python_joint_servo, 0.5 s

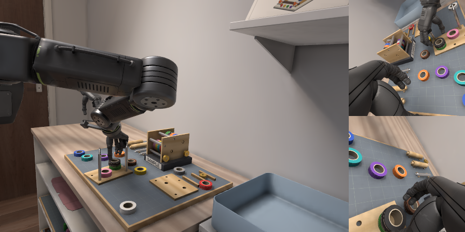R joints 85 36 -116 124 30 -53 75, 420 -32 80, 0 0 -100, 80 60 0, 53, tips 13 7 105, 20 72 105, 5 72 105, -8 34 54, -18 33 48. L joints 112 72 -123 122 99 -40 -16, 441 215 191, 0 0 -100, -52 85 0, 53, tips 13 -6 105, 20 -71 105, 5 -72 105, -8 -34 55, -18 -33 50. Torso joints 728. Base. Camera 19 -768 401, 67 71 -20, 73 -68 6
right.servo_j([1.478, 0.632, -2.020, 2.160, 0.529, -0.923, 1.315])
right.gripper.move(0.053)
right.move_thumb(0.013, 0.007, 0.105)
right.move_index(0.020, 0.072, 0.105)
right.move_middle(0.005, 0.072, 0.105)
right.move_ring(-0.008, 0.034, 0.054)
right.move_little(-0.018, 0.033, 0.048)
left.servo_j([1.950, 1.253, -2.143, 2.124, 1.728, -0.697, -0.280])
left.gripper.move(0.053)
left.move_thumb(0.013, -0.006, 0.105)
left.move_index(0.020, -0.071, 0.105)
left.move_middle(0.005, -0.072, 0.105)
left.move_ring(-0.008, -0.034, 0.055)
left.move_little(-0.018, -0.033, 0.050)
torso.move(0.728)
base.move(0.000, 0.000, 0.000)

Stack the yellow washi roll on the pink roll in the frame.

right.servo_j([1.786, 0.753, -2.028, 2.194, 0.991, -0.749, 0.916])
right.move_thumb(0.013, 0.006, 0.105)
right.move_ring(-0.008, 0.034, 0.055)
right.move_little(-0.017, 0.033, 0.050)
left.servo_j([1.949, 1.253, -2.144, 2.123, 1.726, -0.695, -0.280])
left.move_index(0.020, -0.072, 0.105)
left.move_little(-0.018, -0.033, 0.049)
